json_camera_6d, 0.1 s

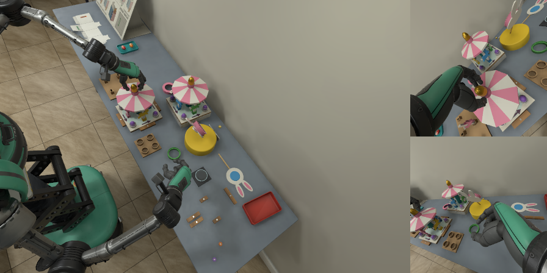R -123 100 808, -51 -31 80, 83 -42 37, 12, tips 15 27 124, 15 66 125, 6 44 74, -10 40 66, -21 39 60. L -307 -211 957, -15 48 87, -94 21 -28, 34, tips 15 -22 124, 24 -71 125, 6 -71 126, -10 -40 63, -21 -39 58. Base. Camera 950, 13 -49 -86
{"right": {"position": [-0.123, 0.100, 0.808], "rotation": [-0.222, -0.855, -0.469, 0.830, -0.418, 0.369], "gripper": 0.012, "thumb": [0.015, 0.027, 0.124], "index": [0.015, 0.066, 0.125], "middle": [0.006, 0.044, 0.074], "ring": [-0.010, 0.040, 0.066], "little": [-0.021, 0.039, 0.060]}, "left": {"position": [-0.307, -0.211, 0.957], "rotation": [0.316, 0.852, -0.419, -0.938, 0.212, -0.275], "gripper": 0.034, "thumb": [0.015, -0.022, 0.124], "index": [0.024, -0.071, 0.125], "middle": [0.006, -0.071, 0.126], "ring": [-0.010, -0.040, 0.063], "little": [-0.021, -0.039, 0.058]}, "base": [0.000, 0.000, 0.000]}

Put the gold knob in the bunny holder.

{"right": {"position": [-0.124, 0.100, 0.808], "rotation": [-0.222, -0.855, -0.470, 0.830, -0.418, 0.369], "gripper": 0.012, "thumb": [0.015, 0.027, 0.124], "index": [0.015, 0.066, 0.125], "middle": [0.006, 0.043, 0.075], "ring": [-0.010, 0.040, 0.066], "little": [-0.021, 0.039, 0.060]}, "left": {"position": [-0.307, -0.212, 0.957], "rotation": [-0.075, 0.865, -0.496, -0.987, -0.135, -0.086], "gripper": 0.034, "thumb": [0.015, -0.021, 0.124], "index": [0.024, -0.071, 0.125], "middle": [0.006, -0.071, 0.126], "ring": [-0.010, -0.040, 0.065], "little": [-0.021, -0.039, 0.059]}, "base": [0.000, 0.000, 0.000]}
